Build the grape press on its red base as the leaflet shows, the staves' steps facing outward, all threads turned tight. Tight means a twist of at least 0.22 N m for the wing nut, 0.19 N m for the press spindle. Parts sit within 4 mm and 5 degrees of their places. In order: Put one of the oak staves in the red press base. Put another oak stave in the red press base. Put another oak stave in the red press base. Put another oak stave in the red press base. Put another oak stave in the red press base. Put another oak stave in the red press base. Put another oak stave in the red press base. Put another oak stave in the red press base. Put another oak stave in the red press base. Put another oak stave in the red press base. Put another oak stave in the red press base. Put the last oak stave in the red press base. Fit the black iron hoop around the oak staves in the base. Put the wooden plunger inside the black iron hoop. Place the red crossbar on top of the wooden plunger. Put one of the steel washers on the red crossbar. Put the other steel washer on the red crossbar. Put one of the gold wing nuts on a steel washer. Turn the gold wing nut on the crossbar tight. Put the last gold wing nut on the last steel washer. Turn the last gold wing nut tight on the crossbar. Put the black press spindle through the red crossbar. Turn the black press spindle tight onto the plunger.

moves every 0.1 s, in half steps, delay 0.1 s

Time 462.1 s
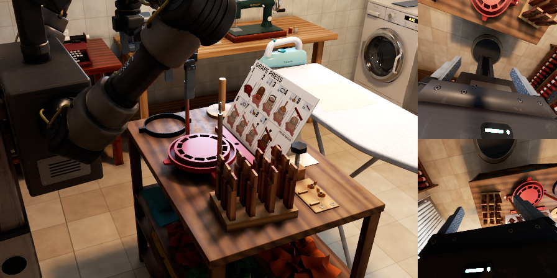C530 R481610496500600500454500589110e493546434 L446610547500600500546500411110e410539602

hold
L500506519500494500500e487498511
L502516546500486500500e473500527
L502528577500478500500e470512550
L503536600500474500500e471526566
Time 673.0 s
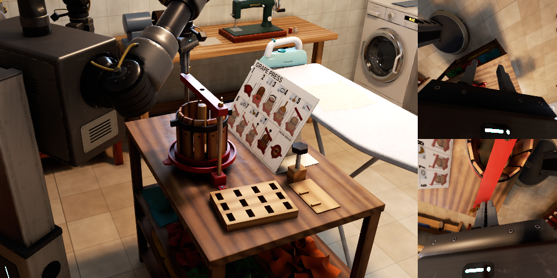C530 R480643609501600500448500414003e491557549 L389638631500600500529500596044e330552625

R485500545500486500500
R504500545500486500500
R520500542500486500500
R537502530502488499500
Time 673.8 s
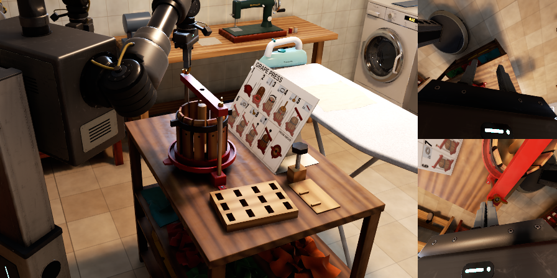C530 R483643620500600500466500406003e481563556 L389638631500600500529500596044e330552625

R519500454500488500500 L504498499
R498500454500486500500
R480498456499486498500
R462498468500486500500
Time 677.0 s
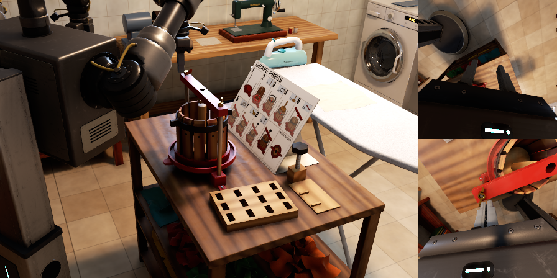C530 R477644613501600500527500404002e486558551 L389638631500600500529500596044e330552625

R525502538500486500500
R538500526500486500500
R545500511502488499500
R548500493502488499500e529506493
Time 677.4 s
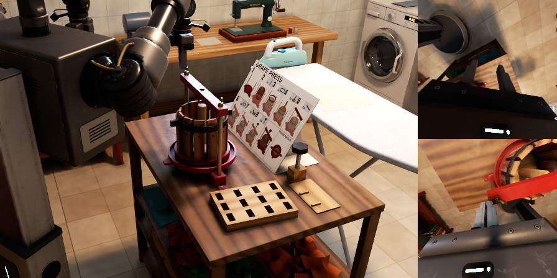C530 R479644620500600499537499407003e479562556 L389638631500600500529500596044e330552625

R545502475502488499500e548500485
R532502462500486500500e555490474
R515500455499486498500e553480468
R495498451499486498500e545478469 L501498497
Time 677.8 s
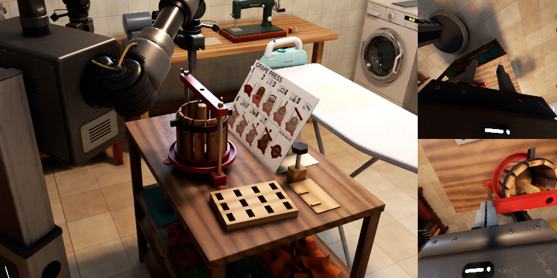C530 R487644617499600500545500411002e487562553 L389638631500600500529500596044e330552625

R476498459500486500500e528480476
R460500475500486500500
R465496488498490501500
R482488495
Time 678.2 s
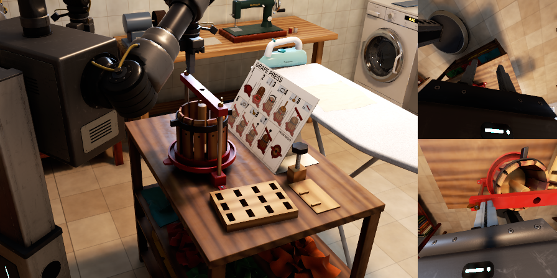C530 R484644610500600501553500415003e494558548 L389638631500600500529500596044e330552625

R496484506
R501484516
R500492525500500500522
R498498528
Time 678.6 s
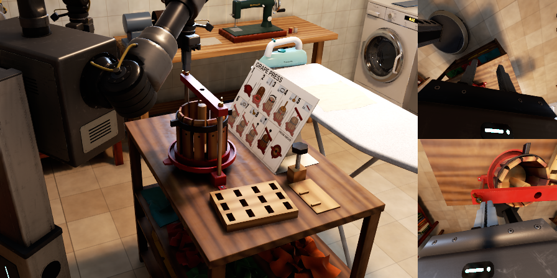C530 R482641610500600500555500417003e491557549 L389638631500600500529500596044e330552625

R499502523
hold
R501500502
hold
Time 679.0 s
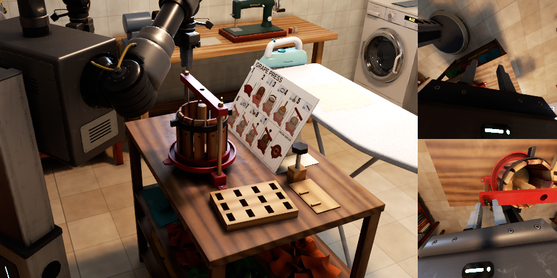C530 R482641615500600500555499417025e486559552 L389638631500600500529500596044e330552625

hold
hold
L498500501
hold
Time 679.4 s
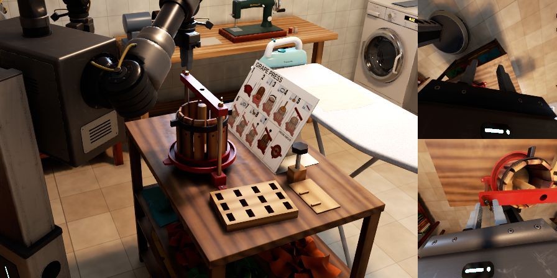C530 R482641615500600500555500417025e486559552 L389638631500600500529500596044e330552625

hold
hold
R500514500500496500500
R500526500500492500500
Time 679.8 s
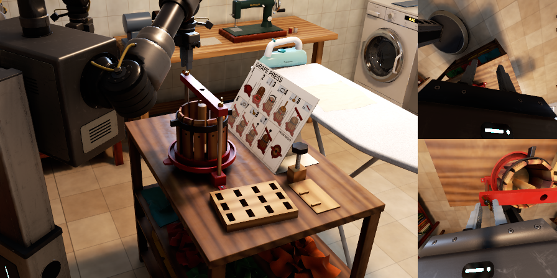C530 R482641615500600500555500417025e486559552 L389638631500600500529500596044e330552625

R500528500
R501518502500496500475
R500510500
hold
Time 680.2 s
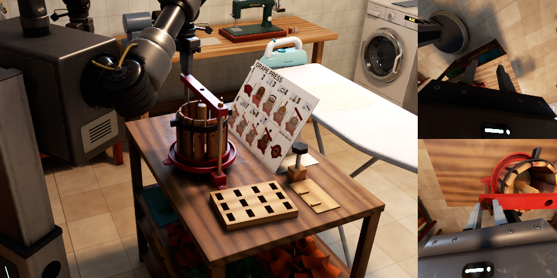C530 R482646615500600500559499419025e487561553 L389638631500600500529500596044e330552625

hold
R500500500500506500500
R500500500500536500500
R500500500501570502500
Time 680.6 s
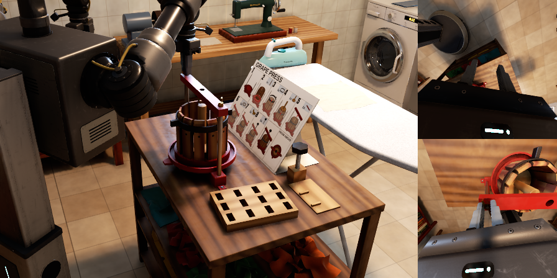C530 R482646615500600500556500417015e487562553 L389638631500600500529500596044e330552625

R500500500501588502500
R500500500500592500500
R498500501500594500500e504506501
R498500501502594499500e501494497
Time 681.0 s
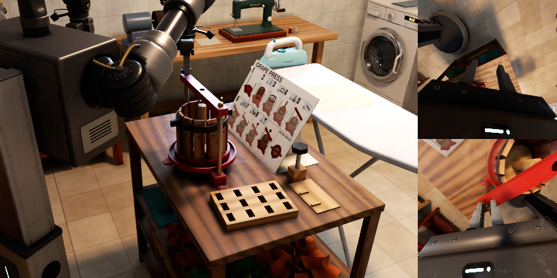C530 R482646615500600499499499400016e489565554 L389638631500600500529500596044e330552625

R498500501502592499500
R500500500500586500500e502502499
R500500500501558502500
hold
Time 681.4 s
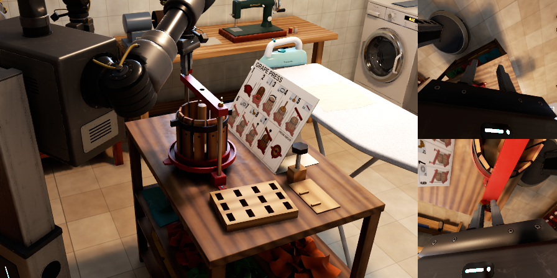C530 R482646615500600499443499418016e489565554 L389638631500600500529500596044e330552625

R501500502502510499500
hold
hold
hold
hold
